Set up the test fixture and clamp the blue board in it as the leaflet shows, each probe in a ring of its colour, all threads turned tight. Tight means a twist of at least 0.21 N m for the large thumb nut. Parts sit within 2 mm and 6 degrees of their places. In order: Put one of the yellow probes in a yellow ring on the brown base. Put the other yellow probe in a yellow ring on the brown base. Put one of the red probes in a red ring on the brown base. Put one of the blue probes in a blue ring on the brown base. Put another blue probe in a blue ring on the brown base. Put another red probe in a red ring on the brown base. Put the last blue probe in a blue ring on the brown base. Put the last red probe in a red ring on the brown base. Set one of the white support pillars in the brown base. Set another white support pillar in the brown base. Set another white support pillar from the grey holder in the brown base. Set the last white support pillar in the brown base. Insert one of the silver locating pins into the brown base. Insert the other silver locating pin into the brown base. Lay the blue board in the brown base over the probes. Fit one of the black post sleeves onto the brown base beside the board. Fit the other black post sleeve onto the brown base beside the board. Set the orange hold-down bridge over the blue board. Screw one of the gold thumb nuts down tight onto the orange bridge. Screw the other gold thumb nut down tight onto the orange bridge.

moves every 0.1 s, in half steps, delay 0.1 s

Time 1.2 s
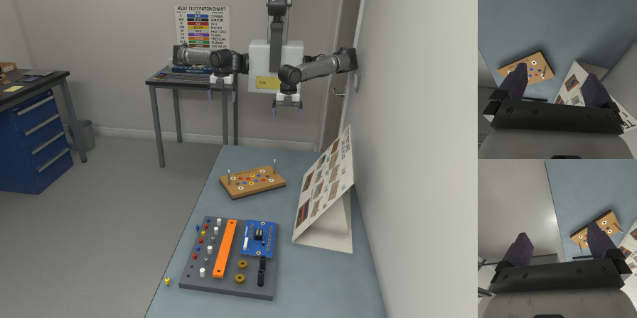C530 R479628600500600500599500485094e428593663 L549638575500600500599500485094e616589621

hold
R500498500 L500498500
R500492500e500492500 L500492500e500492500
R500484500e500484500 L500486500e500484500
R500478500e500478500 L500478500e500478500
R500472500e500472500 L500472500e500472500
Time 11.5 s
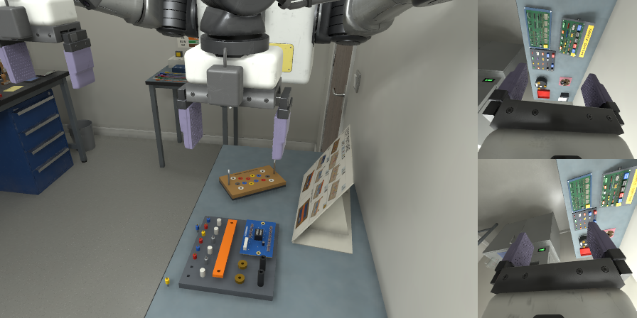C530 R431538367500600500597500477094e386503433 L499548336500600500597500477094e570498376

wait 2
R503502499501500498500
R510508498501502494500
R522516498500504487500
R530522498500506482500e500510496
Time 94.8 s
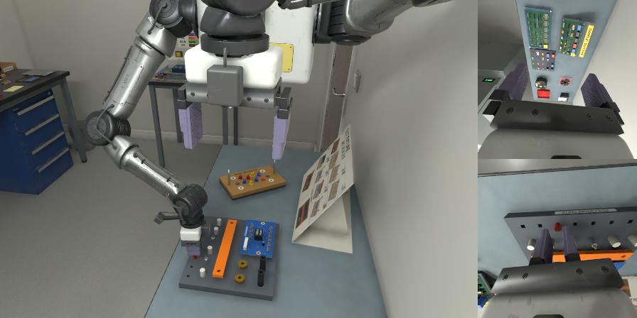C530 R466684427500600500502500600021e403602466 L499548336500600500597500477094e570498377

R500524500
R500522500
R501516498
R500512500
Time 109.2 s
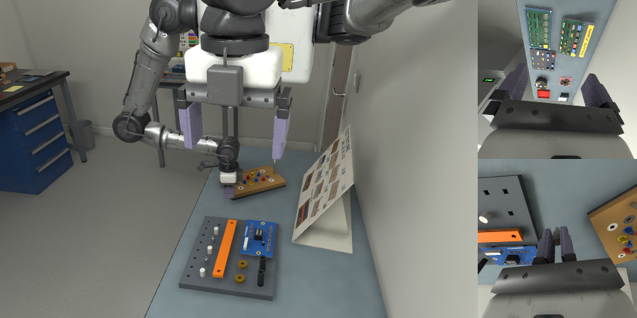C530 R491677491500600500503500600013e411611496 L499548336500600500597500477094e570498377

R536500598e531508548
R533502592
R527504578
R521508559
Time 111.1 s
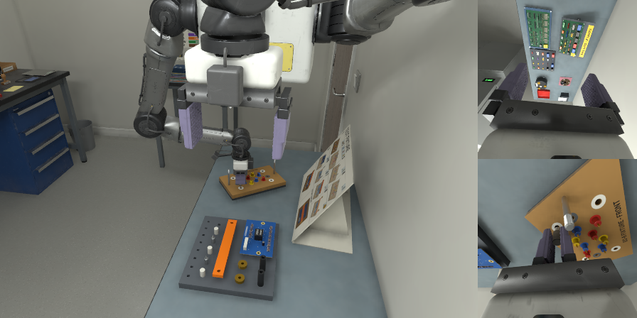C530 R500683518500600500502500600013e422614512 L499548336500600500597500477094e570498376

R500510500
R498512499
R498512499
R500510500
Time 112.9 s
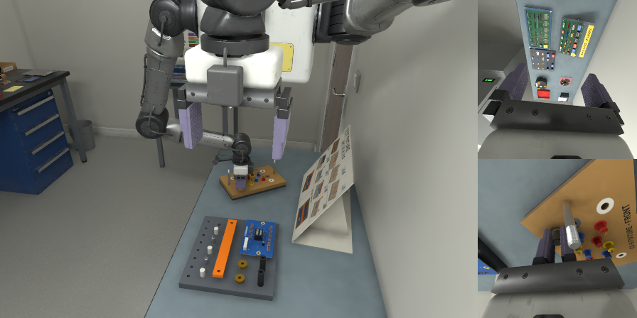C530 R500688518500600500502500600013e424615512 L499548336500600500597500477094e570498376

hold
R500496500
R500486500
R498472495
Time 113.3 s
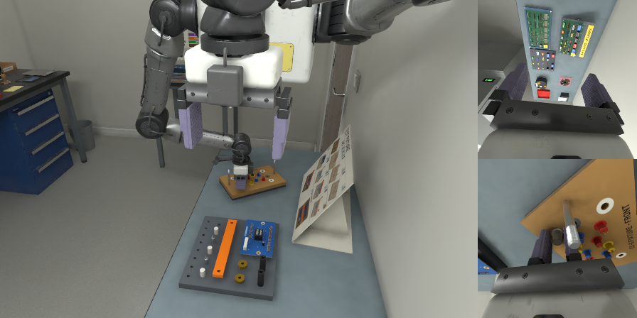C530 R501688518500600500503500600023e424615512 L499548336500600500597500477094e570498376

R493456483
R486454463
R477466436
R472482413
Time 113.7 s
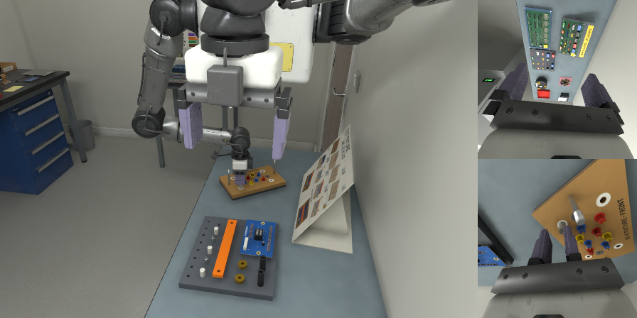C530 R500681515500600500503500600023e420613511 L499548336500600500597500477094e570498376

R468494402e469494443
R468498402e471494439
R468500402
R468500403
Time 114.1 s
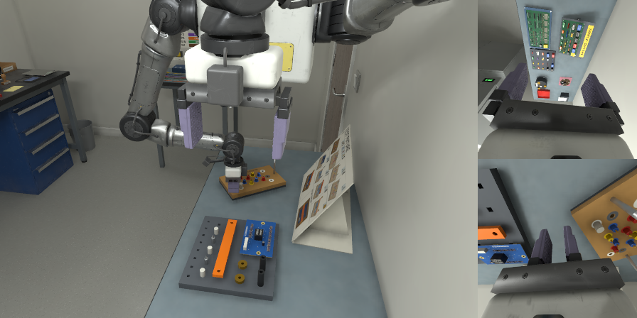C530 R493677495500600500502500600023e414612500 L499548336500600500597500477094e570498376

R469500404
R470500403
R468500402
R468500406
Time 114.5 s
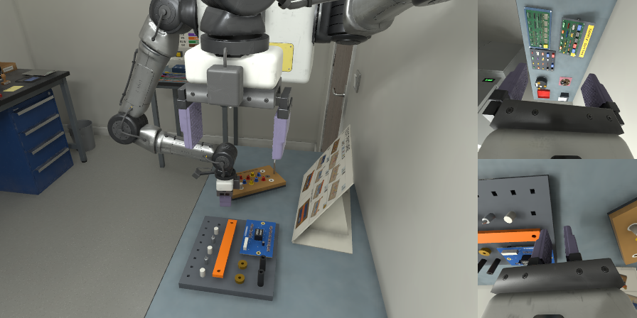C530 R487677474500600500503500600023e409610489 L499548336500600500597500477094e570498376

R472504420e485486451
R480510440
R488518462
R494522481
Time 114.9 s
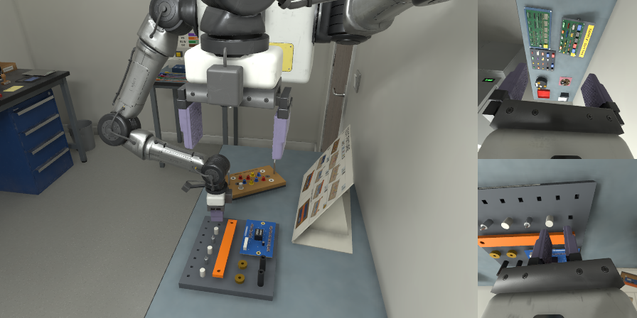C530 R481678457500600500502500600023e406608480 L499548336500600500597500477094e570498376

R499520493
R499514497
R502508501
R499504502
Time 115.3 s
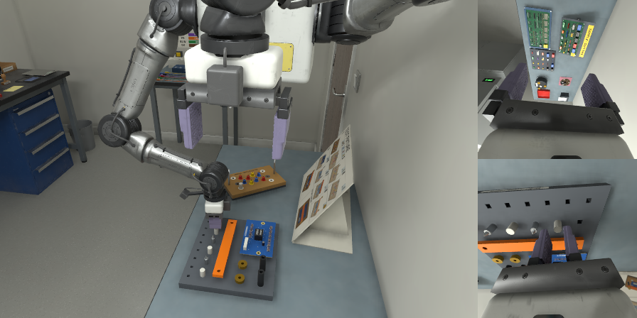C530 R480682454500600500502500600023e407608479 L499548336500600500597500477094e570498376

hold
hold
hold
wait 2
R500508500
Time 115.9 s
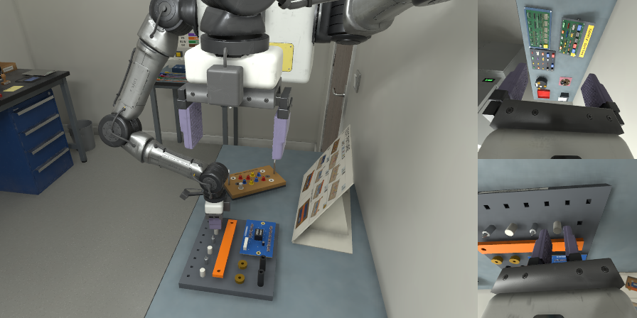C530 R480682455500600500502500600023e407608479 L499548336500600500597500477094e570498376

R500514500
R500522500
R500524500
R500522500
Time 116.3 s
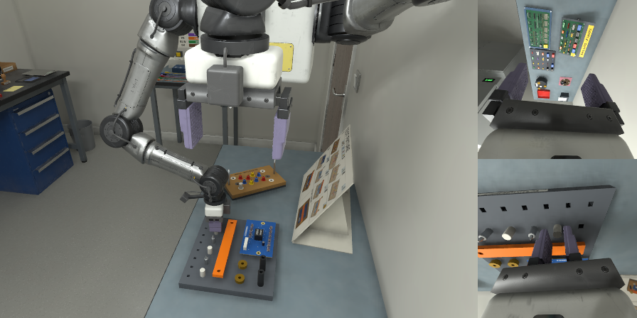C530 R480686455500600500503500600023e408609479 L499548336500600500597500477094e570498376

R500518500
R500514500
R500508500
hold
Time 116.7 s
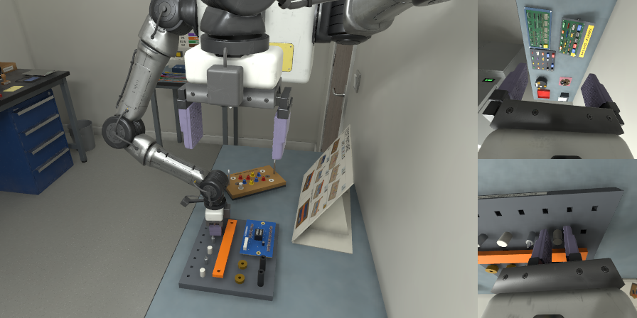C530 R480689454500600500503500600023e410609479 L499548336500600500597500477094e570498376

hold
R502500501
hold
hold
hold
R500500500500500500485
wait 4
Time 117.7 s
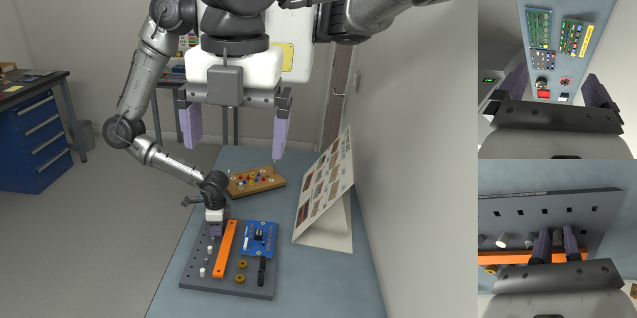C530 R480690455500600500503500600023e410610479 L499548336500600500597500477094e570498376

hold
hold
hold
R500494500
R500480500
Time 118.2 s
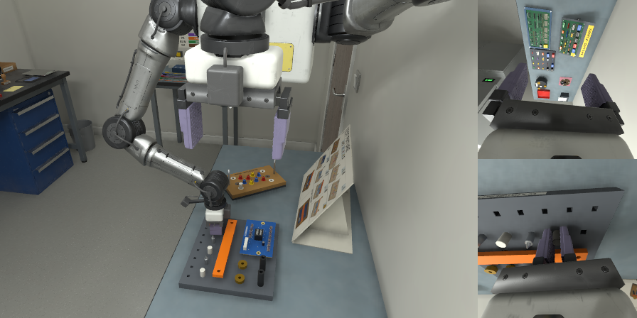C530 R480690455500600500502500600013e410610479 L499548336500600500597500477094e570498376

R502464505500498500500
R505448516
R517450541500496500500
R533462570500494500500
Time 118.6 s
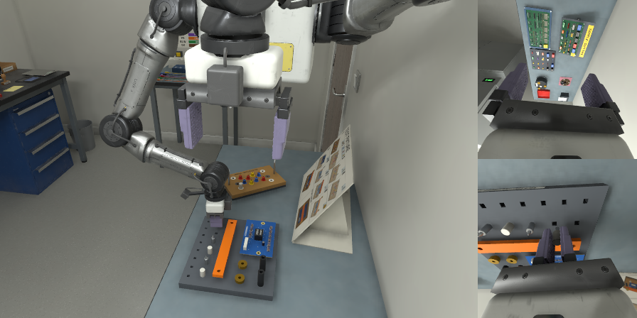C530 R481683456500600500502500600013e408608480 L499548336500600500597500477094e570498376

R544478591500492500500
R546490597500494500500
R545498599500494500500e530518541
R547500600500492500500
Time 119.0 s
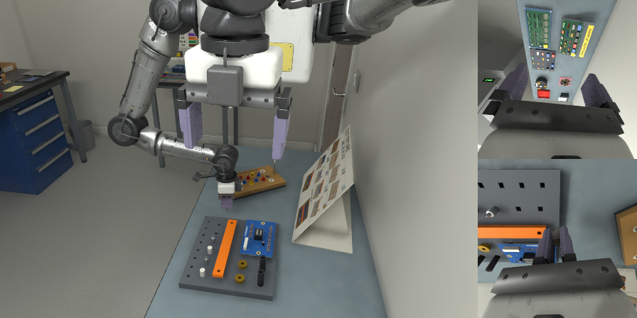C530 R489677473500600500497500600013e411611488 L499548336500600500597500477094e570498376

R543502598500492500500
R545500599501492498500
R545500599500492500500
R546500597500490500500
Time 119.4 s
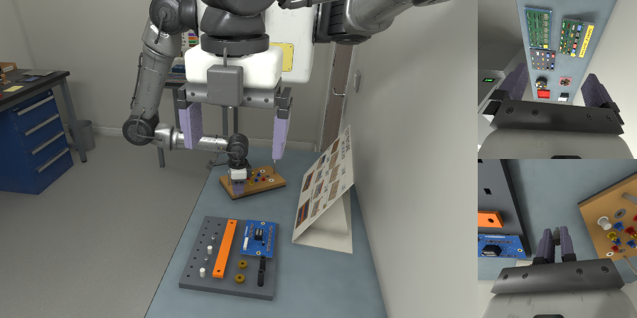C530 R499677497500600500491500600013e418614497 L499548336500600500597500477094e570498376

R545500599500490500500e545510542
R545500599500492500500e547508543
R545500599500492500500e550506547
R547500600500492500500e551504550
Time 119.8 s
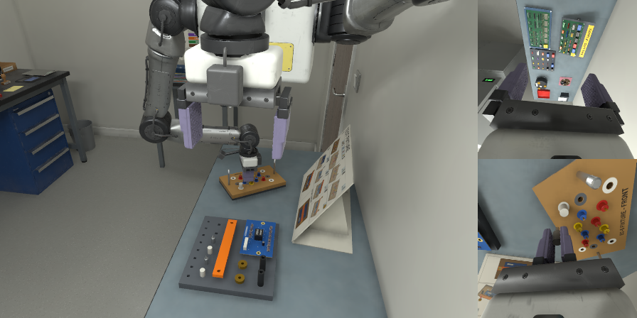C530 R509677517500600499484501599013e427616507 L499548336500600500597500477094e570498376

R546500597500492500500e553502549
R546500597500494500500e555498550
R542500592501494498500e550496547
R535502580501494498500e545494540
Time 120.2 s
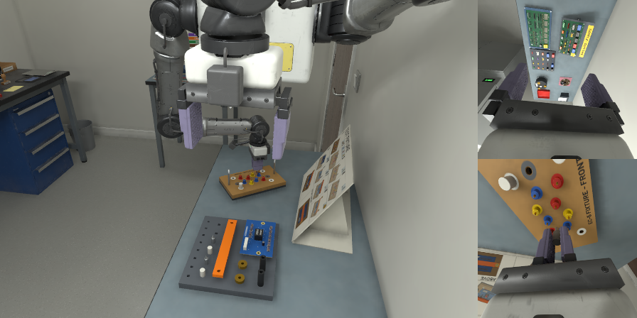C530 R518677538500600499479501598013e439617518 L499548336500600500597500477094e570498376

R527508560
R519516537502498501500
R508522518
R503520506
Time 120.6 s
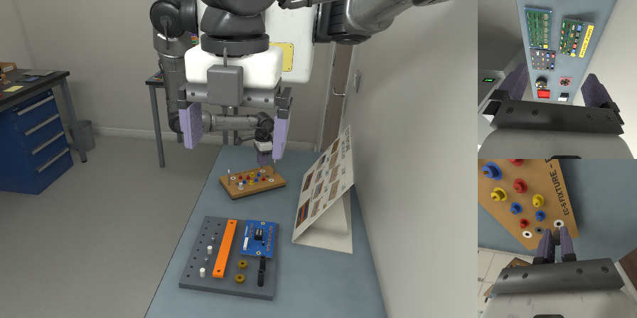C530 R523680550500600500476500597013e447616525 L499548336500600500597500477094e570498376

R501512503
R500506500
hold
R498502499
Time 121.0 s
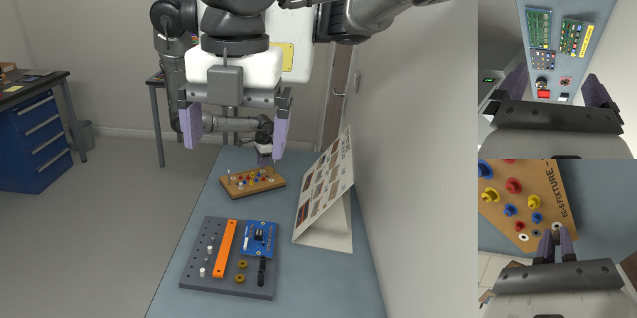C530 R523682550500600500476500597013e448616525 L499548336500600500597500477094e570498376

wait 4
R502502501
R503506499
R504510500
R503510499
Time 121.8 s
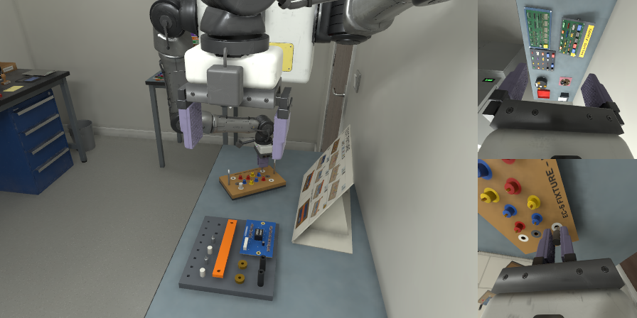C530 R523683550500600500476500597013e448616525 L499548336500600500597500477094e570498376

R502510501
R500510500
R500510500
R500510500
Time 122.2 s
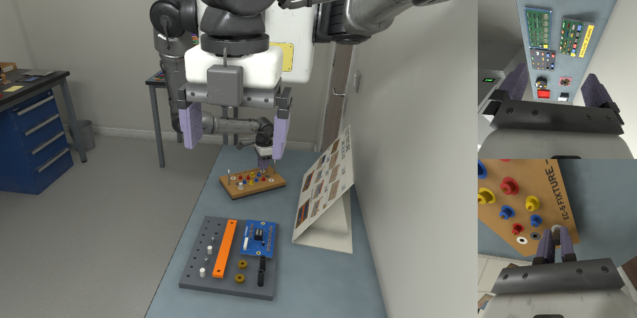C530 R524685550500600500476500597013e450616525 L499548336500600500597500477094e570498376

R500512500
R500512500
R500508500
hold
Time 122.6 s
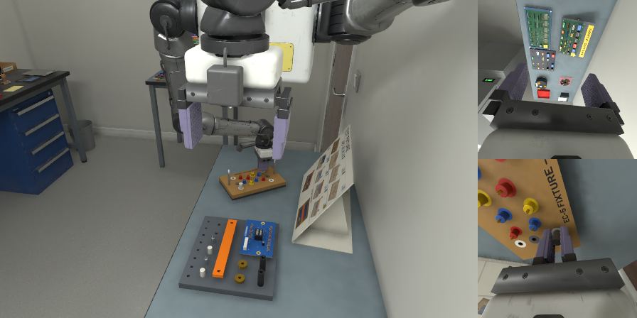C530 R524688550500600500476500597013e450616524 L499548336500600500597500477094e570498376

hold
R500502500500500500510
hold
hold
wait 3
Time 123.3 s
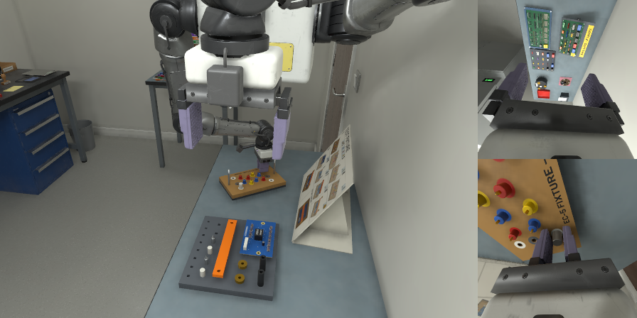C530 R524688550500600500477500597024e450616524 L499548336500600500597500477094e570498376

R500494500
R500482500
R497468494
R492454482
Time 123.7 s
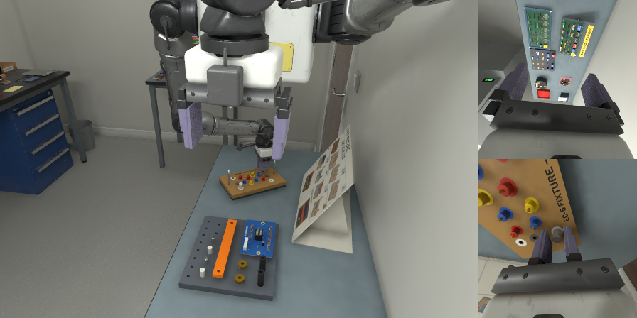C530 R524686550500600500476500597023e450616525 L499548336500600500597500477094e570498376

R481454458e465506477
R470468429
R464486406
R459496399
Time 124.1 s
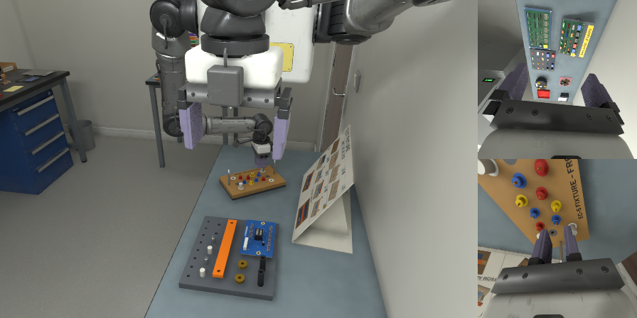C530 R519677539500600500476500597023e443617520 L499548336500600500597500477094e570498376

R460500400
R458500401e452502441
R460500401e456500438
R459500399
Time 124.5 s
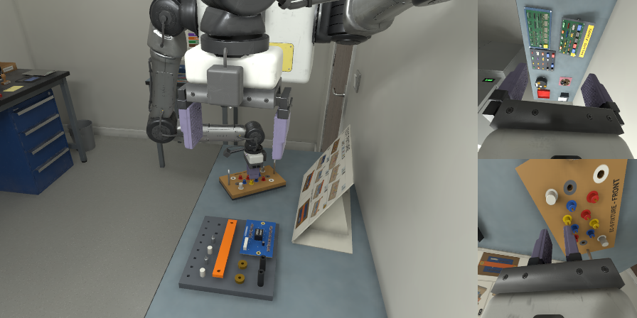C530 R511677518500600500476500597023e432618509 L499548336500600500597500477094e570498376

R460500400
R460500401
R460500401
R461500402
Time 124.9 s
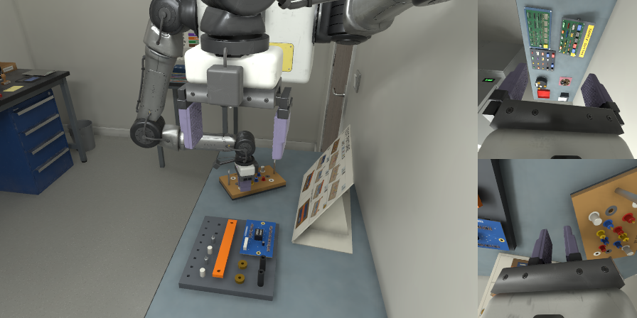C530 R503677497500600500476500597023e423616497 L499548336500600500597500477094e570498376

R460502400e466484441
R460500400e467482439
R458500401
R459500403
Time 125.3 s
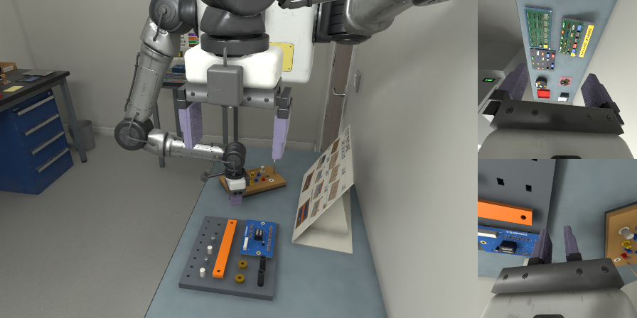C530 R494677476500600500476500597023e416613485 L499548336500600500597500477094e570498376

R461500402
R460500400
R460500401
R460500401
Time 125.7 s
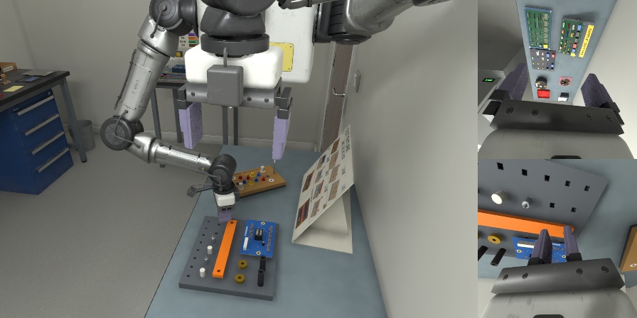C530 R487677457500600500476500597023e410609475 L499548336500600500597500477094e570498376

R463500408
R466502419
R474508439
R486520463
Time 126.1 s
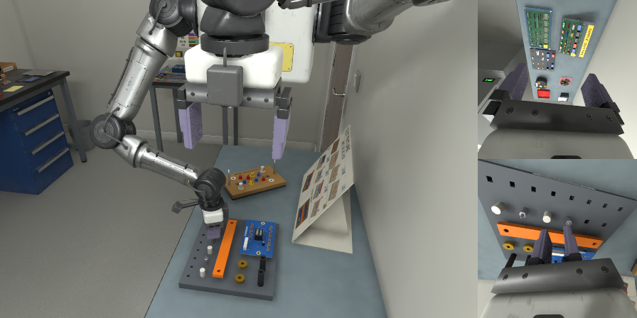C530 R479677436500600500476500597023e407604466 L499548336500600500597500477094e570498376

R494524481
R498520495
R498514499
R499508502
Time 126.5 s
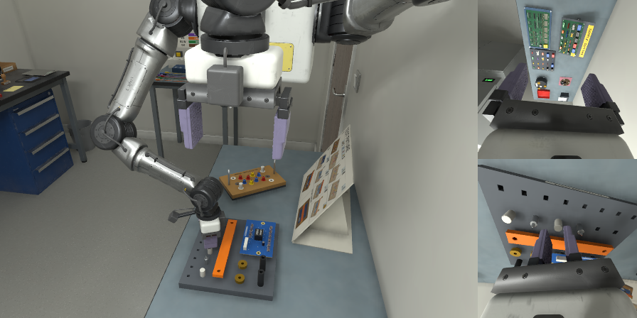C530 R477681433500600500477500597023e408604464 L499548336500600500597500477094e570498376

R502504501
R500502500
hold
hold
hold
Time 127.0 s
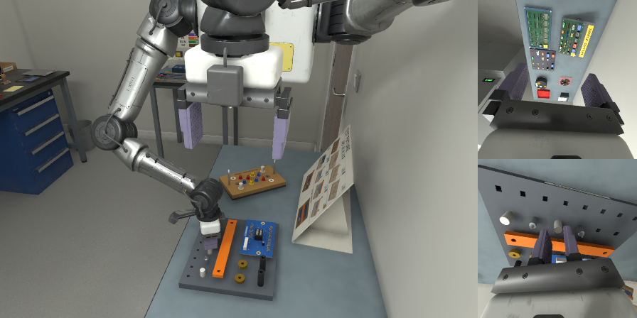C530 R477682433500600500476500597023e409605464 L499548336500600500597500477094e570498376

hold
R497506501
R496512503
R496518503
R500520500
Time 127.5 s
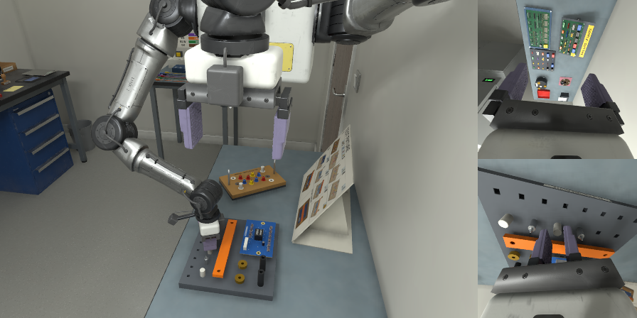C530 R477684433500600500477500597023e409605464 L499548336500600500597500477094e570498376

R501518498
R500514500
R500510500
R500506500
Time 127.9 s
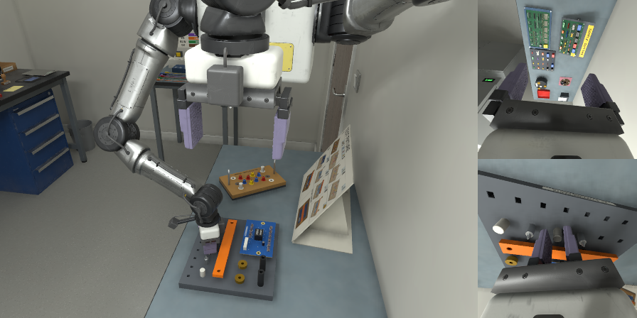C530 R476688433500600500476500597023e410606465 L499548336500600500597500477094e570498376

hold
R500502500
hold
hold
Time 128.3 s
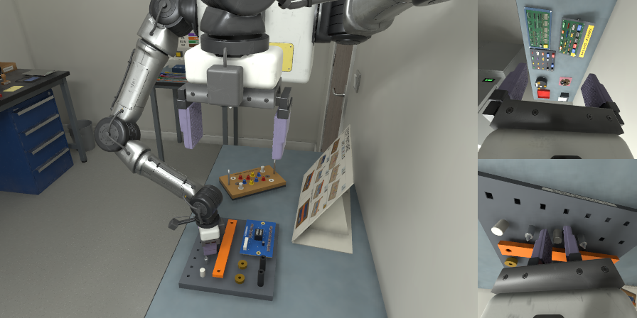C530 R477688433500600500476500597023e410606465 L499548336500600500597500477094e570498376

hold
R500500500500500500485
hold
hold
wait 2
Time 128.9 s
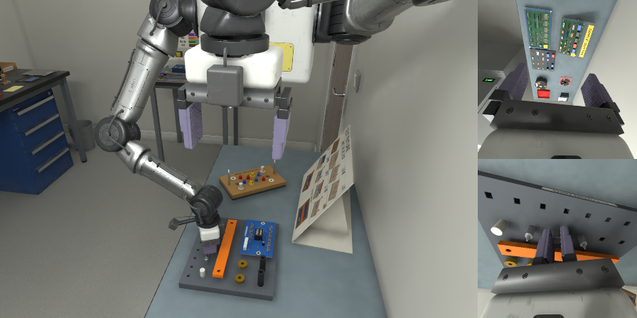C530 R477688433500600500476500597014e411606465 L499548336500600500597500477094e570498376

hold
R500496500
R500486500e492494494
R501472503e488490493
R506456510499498502500
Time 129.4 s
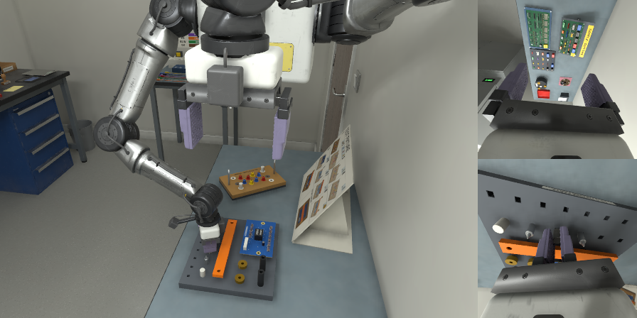C530 R477686433500600500477500597013e410605464 L499548336500600500597500477094e570498376

R514448525
R527456551500498500500
R541470576
R551486591500496500500
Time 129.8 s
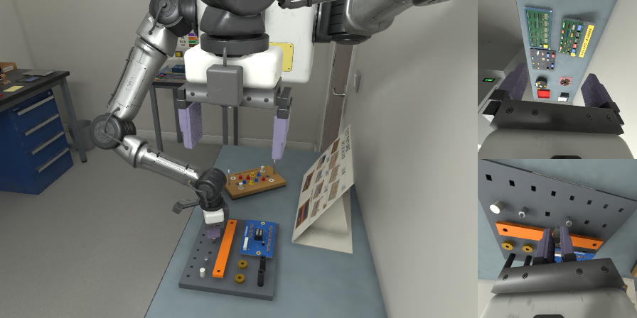C530 R481677440500600500475500597013e407604466 L499548336500600500597500477094e570498376

R555496593500496500500
R552500593500496500500
R552500593
R552500593500496500500
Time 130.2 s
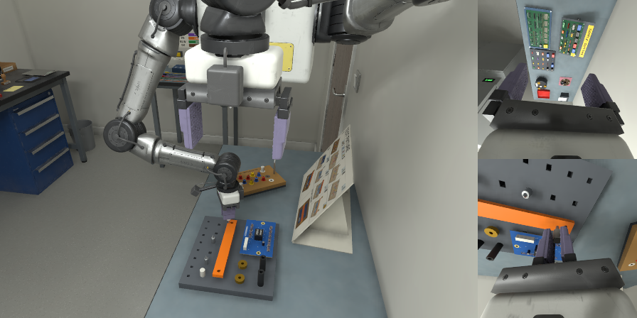C530 R490676458500600499473501596013e413610474 L499548336500600500597500477094e570498376

R552500593e540524535
R552500593500496500500
R553502592500496500500
R553502592503496499500
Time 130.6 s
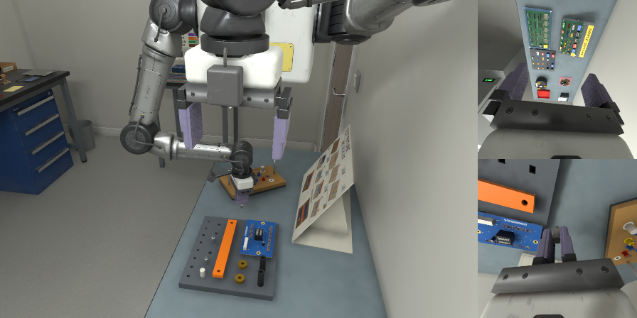C530 R502676480500600499470501595013e421615482 L499548336500600500597500477094e570498376

R550500593502496501500
R550500593500496500500
R552500593500496500500
R553500592500496500500
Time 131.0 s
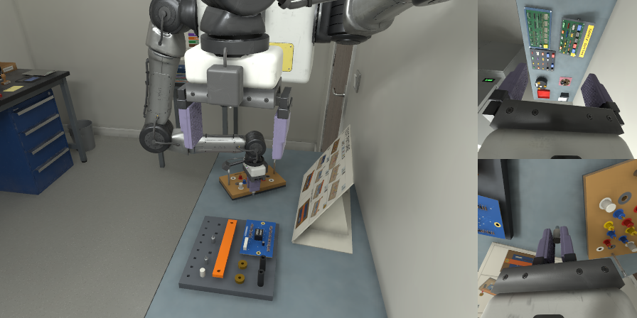C530 R513676499500600500468500595013e431619493 L499548336500600500597500477094e570498376

R552500593e557508546
R552500593500498500500
R550500590500496500500
R545500581
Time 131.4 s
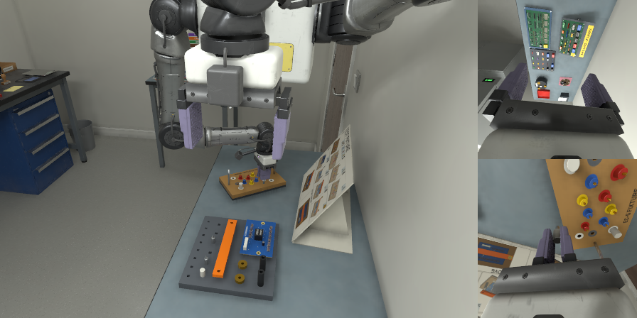C530 R524676519499600499466500594013e443620503 L499548336500600500597500477094e570498376

R538504565
R526514545
R515522528501498498500
R505520512
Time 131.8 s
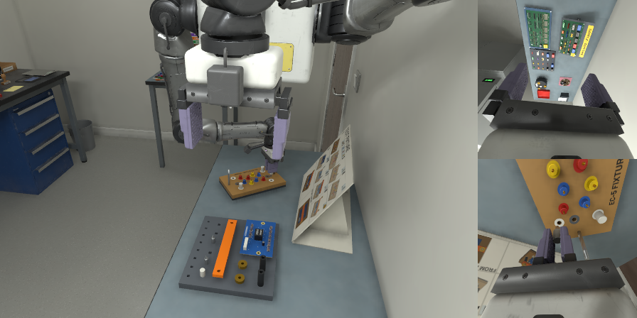C530 R531678532499600499464500593013e452620512 L499548336500600500597500477094e570498376

R501514503
R501510498
hold
hold
